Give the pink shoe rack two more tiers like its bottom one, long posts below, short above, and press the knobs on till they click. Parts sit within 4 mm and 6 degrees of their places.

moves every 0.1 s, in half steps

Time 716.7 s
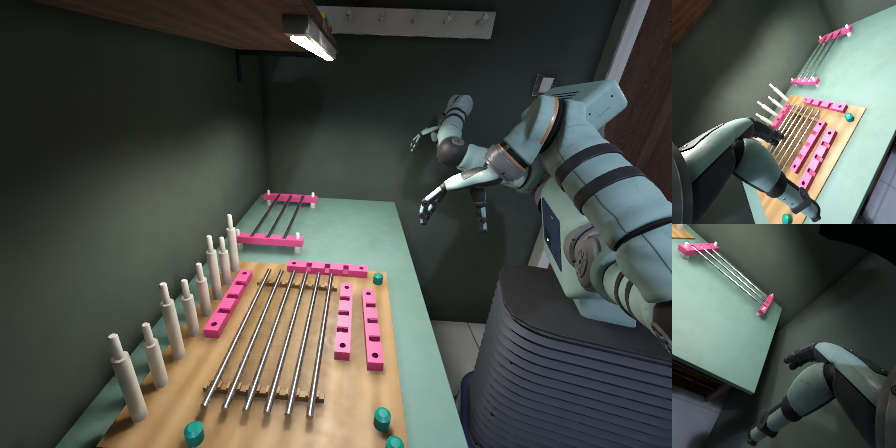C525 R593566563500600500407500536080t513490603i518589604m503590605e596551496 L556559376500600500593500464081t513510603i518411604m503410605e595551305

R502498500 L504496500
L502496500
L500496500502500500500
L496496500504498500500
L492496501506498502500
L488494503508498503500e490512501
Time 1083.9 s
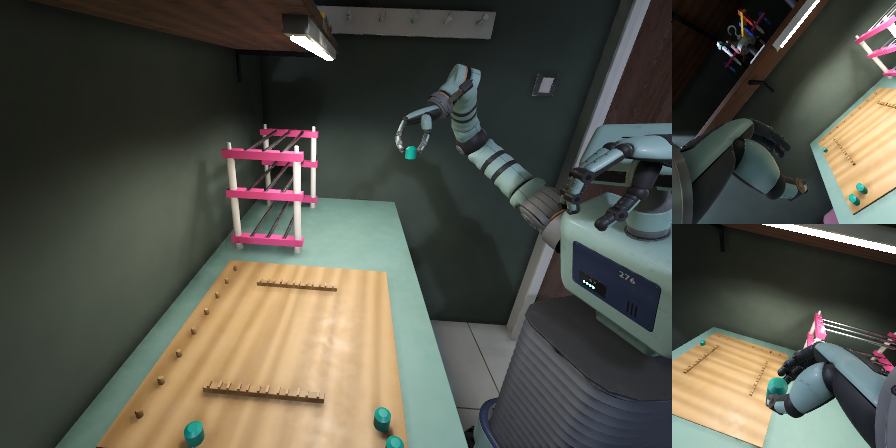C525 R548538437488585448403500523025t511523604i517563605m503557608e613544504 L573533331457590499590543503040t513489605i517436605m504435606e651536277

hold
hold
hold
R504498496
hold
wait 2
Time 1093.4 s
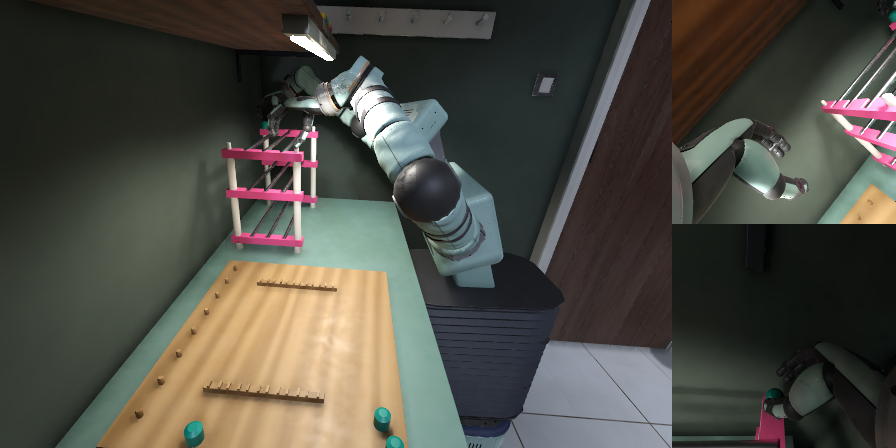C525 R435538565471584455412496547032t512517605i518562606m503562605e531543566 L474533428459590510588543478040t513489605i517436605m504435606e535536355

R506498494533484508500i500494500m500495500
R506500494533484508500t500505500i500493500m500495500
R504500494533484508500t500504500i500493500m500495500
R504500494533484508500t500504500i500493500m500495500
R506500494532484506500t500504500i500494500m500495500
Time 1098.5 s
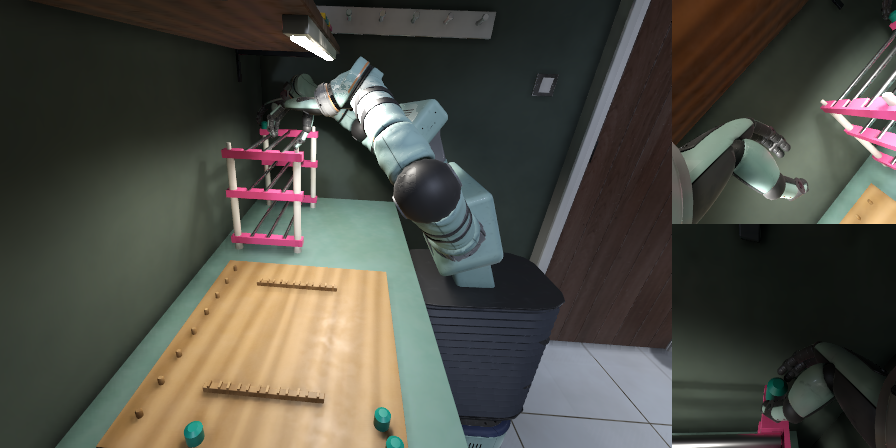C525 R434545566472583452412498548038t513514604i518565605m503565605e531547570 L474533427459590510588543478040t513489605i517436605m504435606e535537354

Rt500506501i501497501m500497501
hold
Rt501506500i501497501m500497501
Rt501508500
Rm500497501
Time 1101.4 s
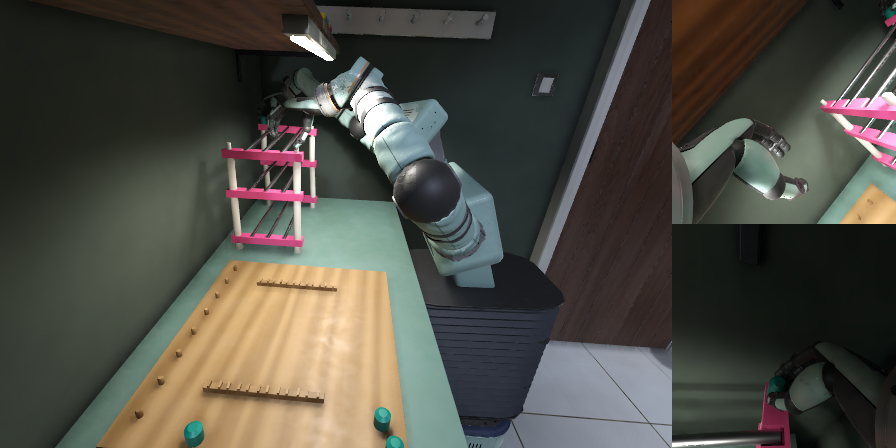C525 R434540566472583452412498548020t512525605i518559607m502558607e529544565 L474533427459590510588543478040t513489605i517436605m504435606e535537354

R504502498
R504510500e506506506
R504514500e505508508
R502516498500500500500e501510508
R500520500t499501500e499512508
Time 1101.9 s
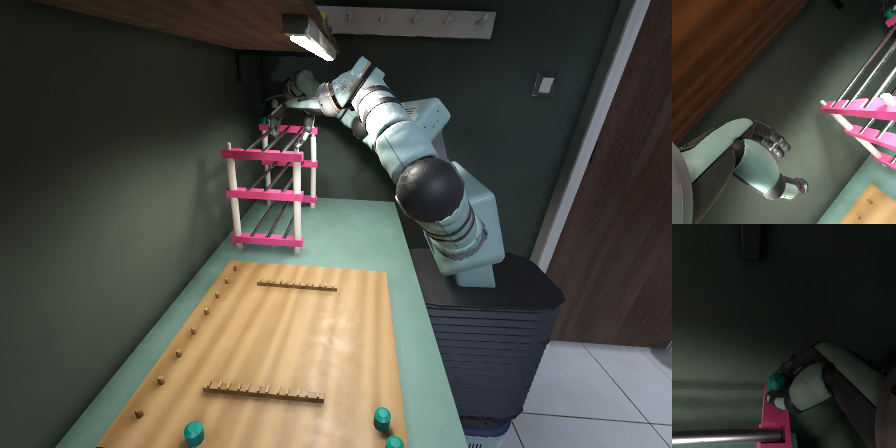C525 R435541566471583452412497548019t514526605i518559607m502557606e531545568 L474533427458590510588543478040t513489605i517436605m504435606e535536354

R496520502m500498500e498508502 L498498502
R496520502t498501499e496512502
Rt498503499e496512502
Rt498505499
Rt498508498i500498500
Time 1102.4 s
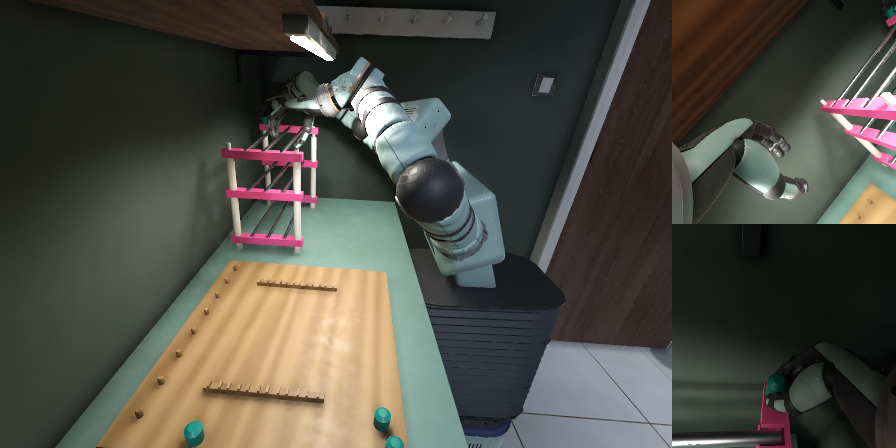C525 R435542566471583452412496548020t512523605i518557607m503555604e531546569 L474533427459590510588543478040t513489605i517436605m504435606e535536354

R496518502m499500501
Rt500503499i500499500m500500501
Rt500499500i500501500m500499500
Rt500498500m500501500
Rt500498500i500503500m499502501
Rt500498500i500503499m499505502
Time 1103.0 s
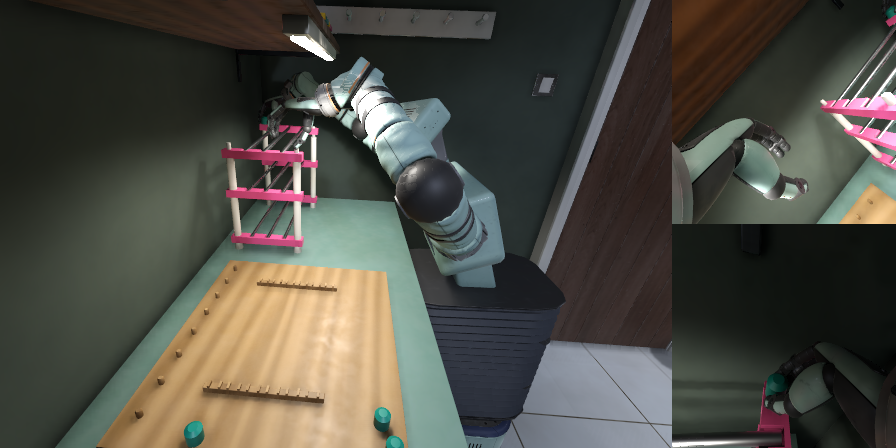C525 R435543566471583452412497548022t513521605i518558607m504553602e531546569 L474533427459590510588543478040t513489605i517436605m504435606e535536354

Rt500496500i500505499m499508503
Rt500494500i500507499m499513504
Rt500494500i500504499m499515505
Rt499494499i499501499m499516505
Ri499498499m499515505
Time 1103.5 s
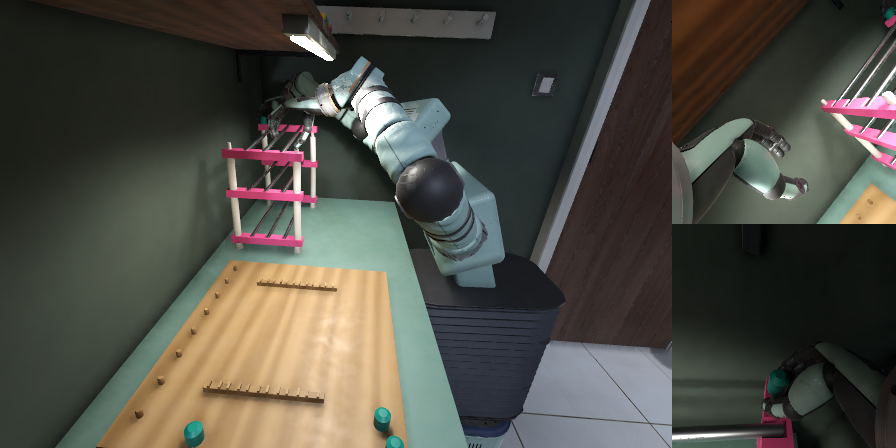C525 R435543566471583452412497548033t514516605i518564606m504561603e531546569 L474533427458590510588543478040t513489605i517436605m504435606e535536354

Rm499513504
Rt499501501i500498500m499502503
Rt499504500i500496499m499500501
R498512500t500509499i500493499m499497500
R498504500t500512498i500492498m499496500
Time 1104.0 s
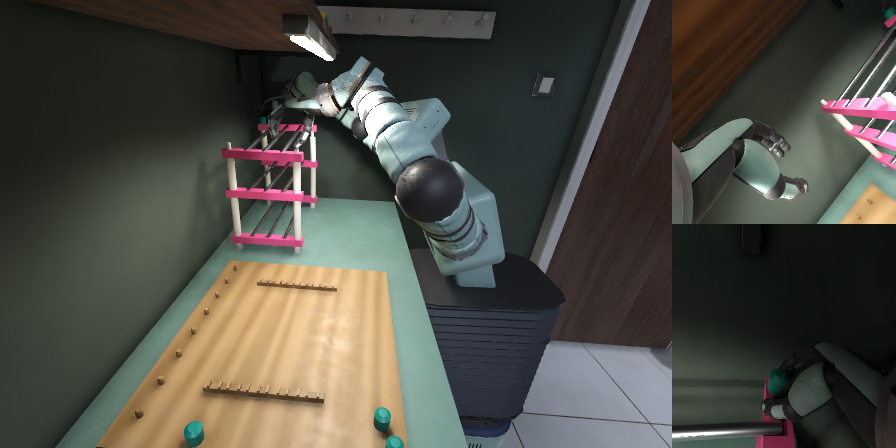C525 R435543566471583453412497548033t514517604i518562605m505564604e531546569 L474533427458590510588543478040t513489605i517436605m504435606e535536354

R500492500
R502482500t499496501i500502500m499499502
R504474498t499493502
R506476496t499492501i500505501
Rt500496500i500502501
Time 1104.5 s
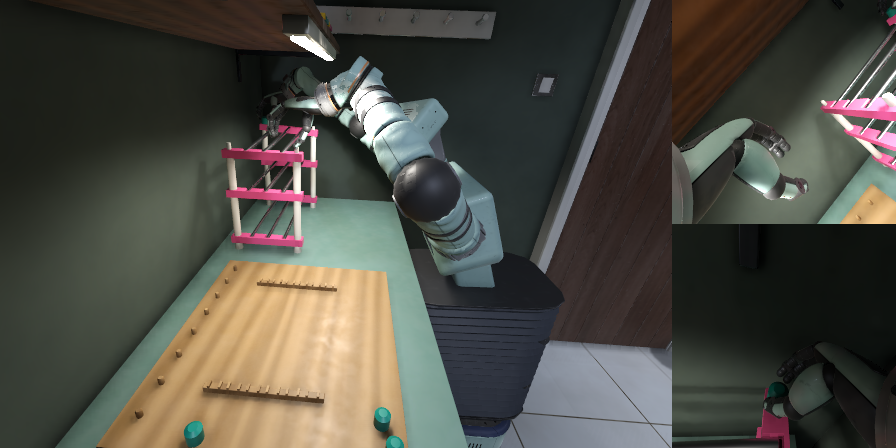C525 R434538566472583452412498548031t512517605i518562605m504561605e529543564 L474533428458590510588543478040t513489605i517436605m504435606e535536354

Rt500499500i500500501
Ri500499500
Rt500501500
hold
hold
R504500498
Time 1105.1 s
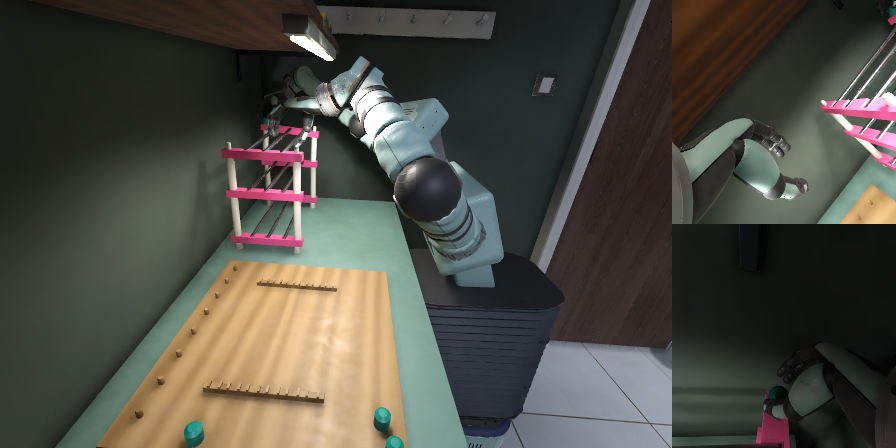C525 R434538566472583452412498548032t512516604i518562605m504561605e529543564 L474533428459590510588543478040t513489605i517436605m504435606e535536354

hold
hold
R504500496514494503500i500499500m500498500
R507500492530486506500i500495500m500495500
R506500494533484508500
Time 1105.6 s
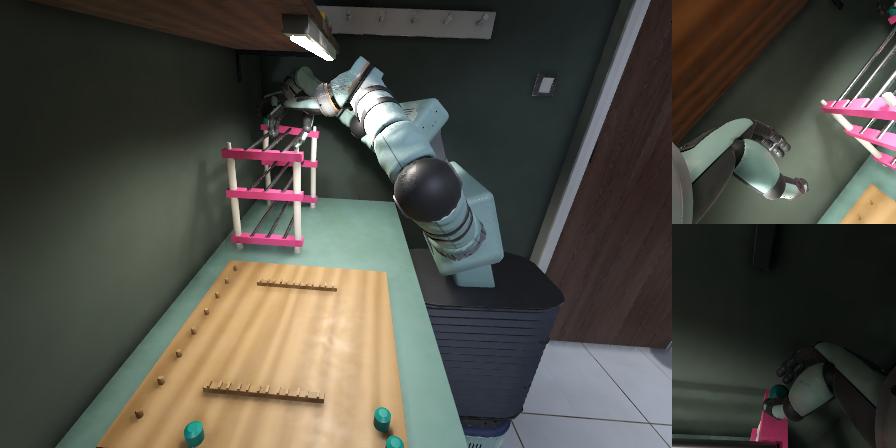C525 R435539566472588460410491543031t513517604i518560605m504560605e530544566 L474533428459590510588543478040t513489605i517436605m504435606e535536354

R506498494533484508500i500495500m500495500
R506500494533484508500i500495500m500495500
R507500492532484506500i500495500m500495500
R507500492532484506500i500495500m500495500e508500507
R506500494533484508500i500495500m500495500
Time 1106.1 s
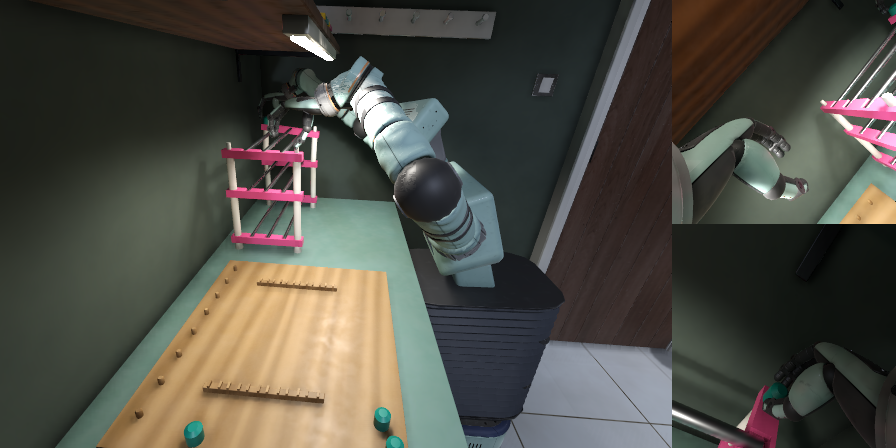C525 R435540565470594483407474525023t513517604i518553605m504553605e534544570 L474533428459590510588543478040t513489605i517436605m504435606e535536354

R506500494533484508500i500495500m500500499
R506500494530486506500t500502500i500499500m500499500
R504504496518492503500t500507499i500498499m500498499
R502510498t500511498i500496498m500496499
R500514500500498500500t500508498
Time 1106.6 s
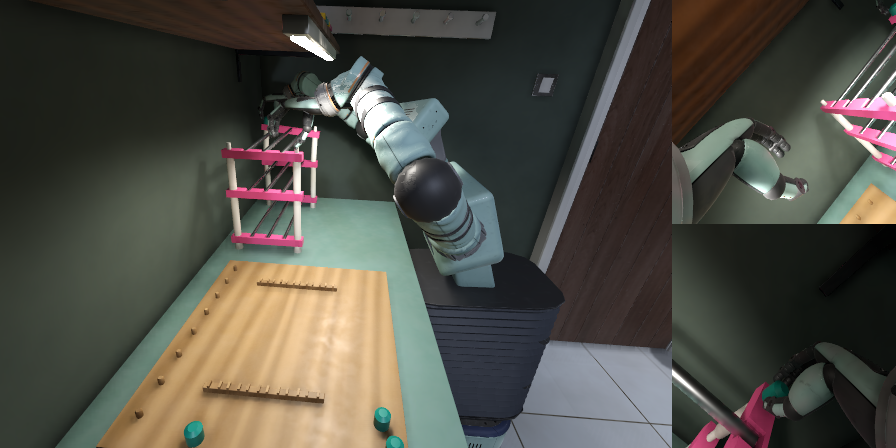C525 R436541565465594502407465507019t513519604i518550605m503552606e536546573 L474533427458590510588543478040t513489605i517436605m504435606e535536354

R496520502t500508499i500495498m500495498
R494522504i499494498m500494498
R494528506m501493497
R489532507t501507499i499494498m501494498
R487534509
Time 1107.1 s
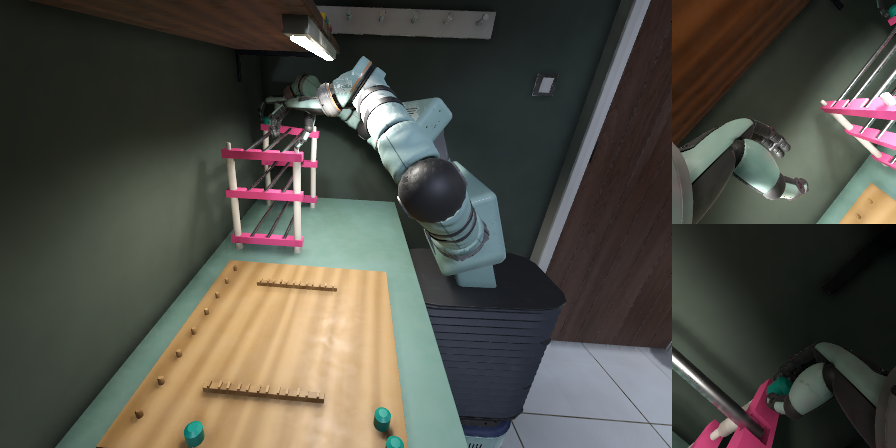C525 R436542564464593501407464506016t513524603i518552605m503555606e536547574 L475533427458590510588543478040t513489605i517436605m504435606e535536354

R487534509500502498500
hold
hold
hold
R489534511
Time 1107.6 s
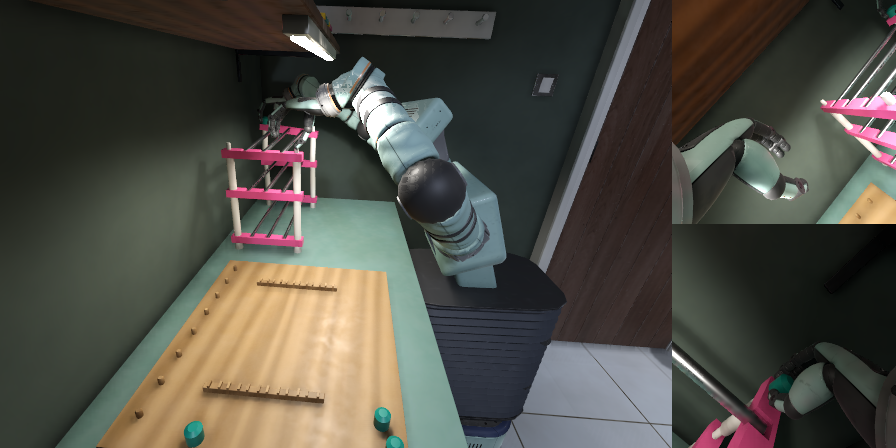C525 R436543564464593501407464506015t514528601i518554606m503557607e536547574 L475533427458590510588543478040t513489605i517436605m504435606e535536355

R487538511
hold
hold
R487536511
hold
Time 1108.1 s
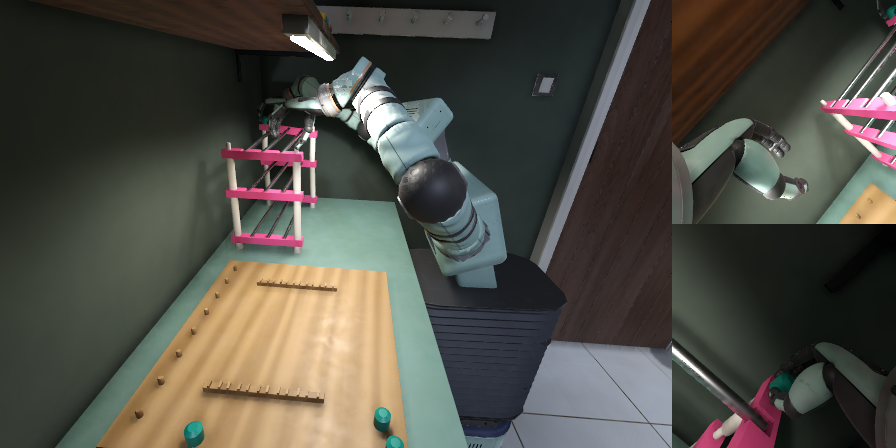C525 R436543564464593501407464506014t515530601i518556606m503558607e536548574 L475533427458590510588543478040t513489605i517436605m504435606e535536355

hold
R487538511
R487542513
R487542513
R493504508500500500500 L493500508
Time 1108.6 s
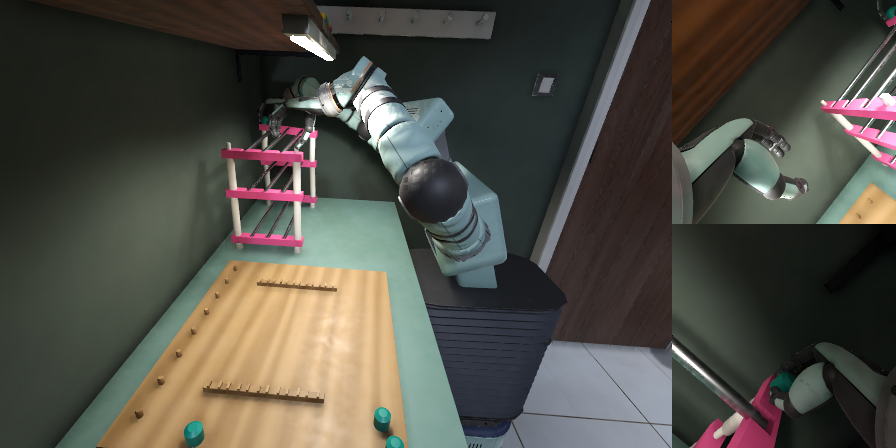C525 R436543565463593501407463506015t515530601i518556606m503558607e536548574 L475533427458590510588543478040t513489605i517436605m504435606e535536355

hold
hold
R502510502
hold
Rt499502500
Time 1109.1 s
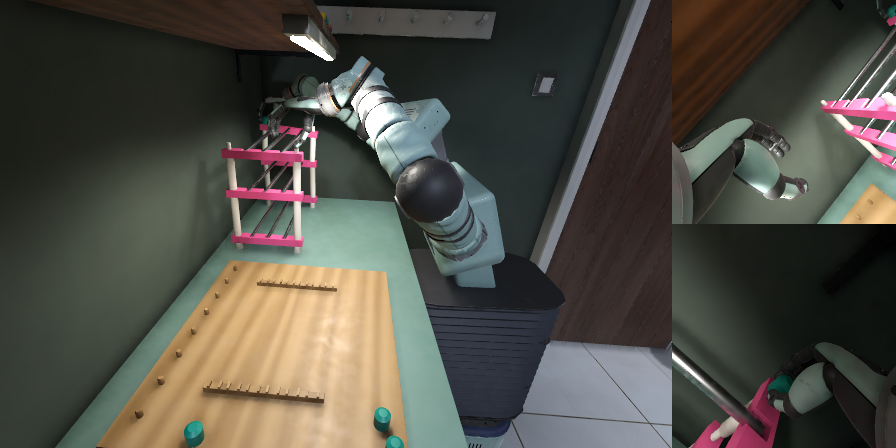C525 R436542565463593501407463505015t515527602i518554606m503556607e536547574 L474533427458590510588543478040t513489605i517436605m504435606e535536355

R498508502500502498500t499501500i500496499m500496499
R500500502t500499500i500501500m500501500
R502496500
R502494498500502500500t500499500i500502500m500502500
R504492500492506497500t500498500i500502499m500502499
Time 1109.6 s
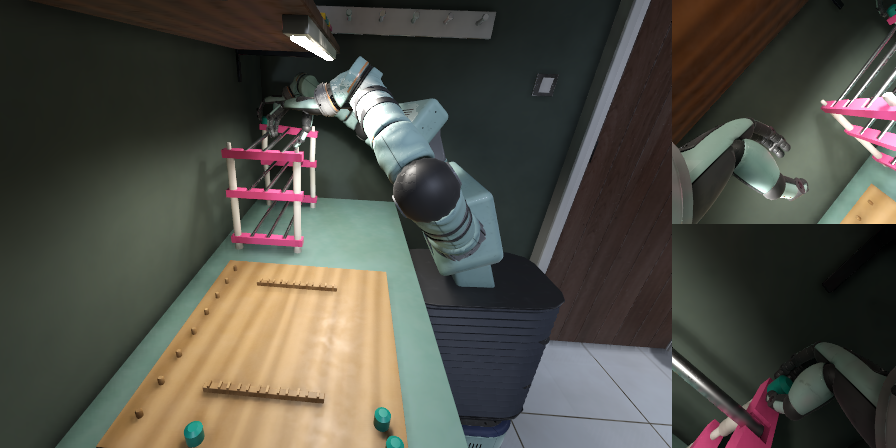C525 R435542565465594501407465507020t515525602i518556606m503558607e536547573 L474533428458590510588543478040t513489605i517436605m504435606e535536355

R502494502478512494500t500497500i500504499m500503499
R500496502470514494500t499489502i500510500m500509499
R498498504466516494500t499486502i500508500m500507499
R498498504467516492500t499489502m500504499
R500498504469516492500t499495501
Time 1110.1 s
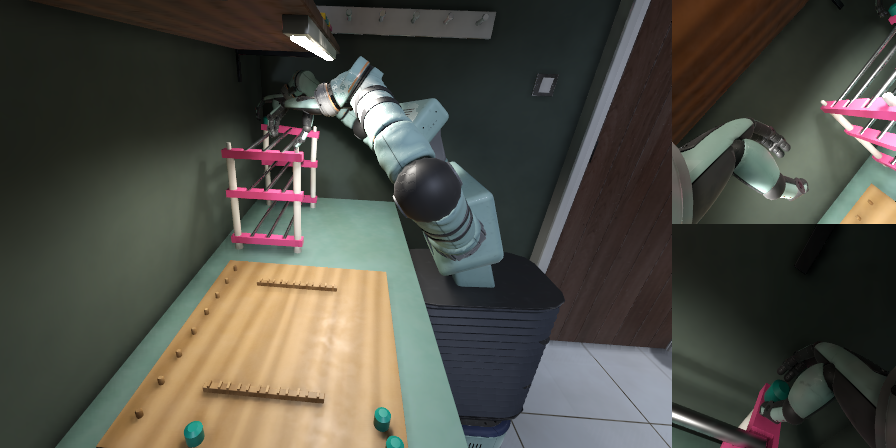C525 R435541566470593480407476527040t513512604i518564605m503566606e533545570 L474533428458590510588543478040t513489605i517436605m504435606e535536354

R500498504468516494500t499500500
R500498504466516494500t500503500
R500498504466516494500t500503500
R500498504469516492500m500499500
R500508502476512494500
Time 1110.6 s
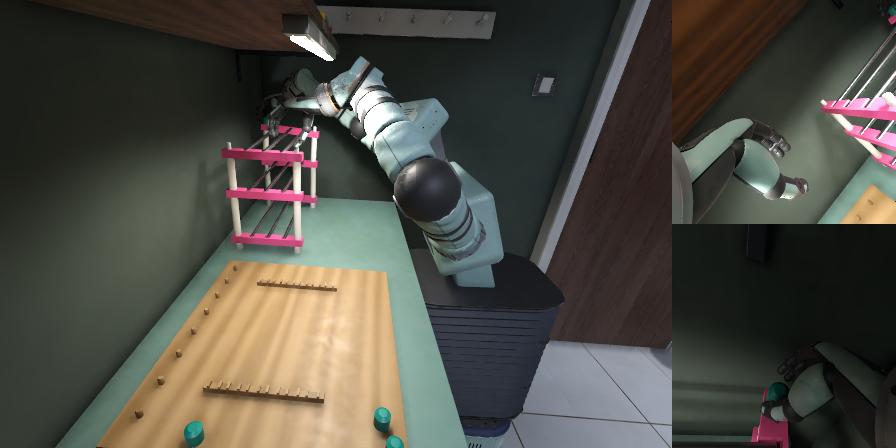C525 R434541566472585455412496547039t513514604i518565605m503565605e530545566 L474533428458590510588543478040t513489605i517436605m504435606e535536354

R502520498
R504526500
R504522500500500500500
R500520500t496500500
Rt492500500
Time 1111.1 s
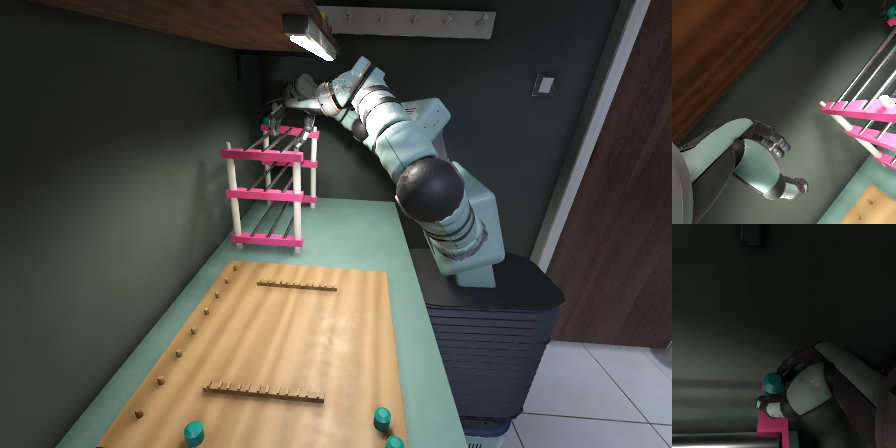C525 R435545566471583452413498548038t521514604i518565605m503564605e531547570 L474533427458590510588543478040t513489605i517436605m504435606e535536354

Rt489500500
R498512504
Rt487501500
Rt485501500
Rt491500500i500497501m500497501
Rt491501500i501497501
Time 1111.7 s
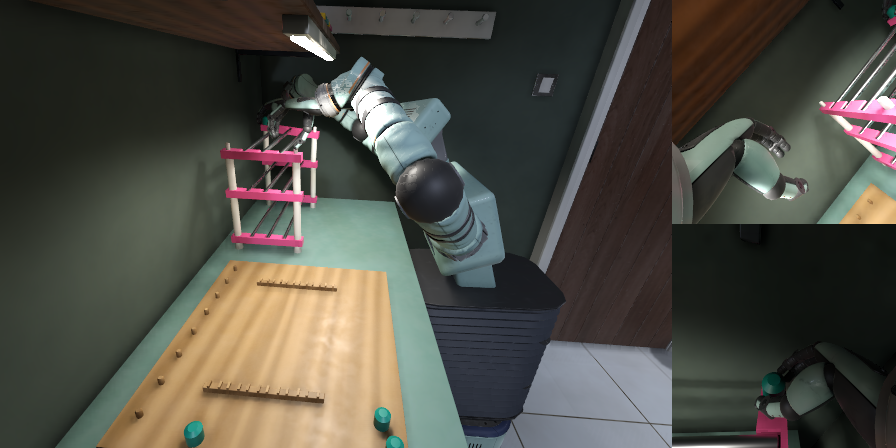C525 R435545565472583452413499548038t521513604i518564605m503564606e531548570 L474533427458590510588543478040t513489605i517436605m504435606e535536354

Rt492501500
Ri500497501m500497501
hold
Rt495500501i500497501m500497501
Ri500496500m500496500
